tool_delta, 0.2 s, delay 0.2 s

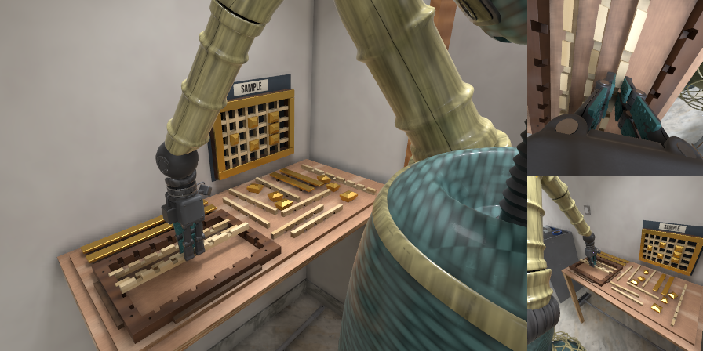R -188 462 620, 1 100 -1, 67 -1 -75, 11. Camera 533, -1 41 91, 100 3 0

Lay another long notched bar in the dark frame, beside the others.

R498500504500500500489
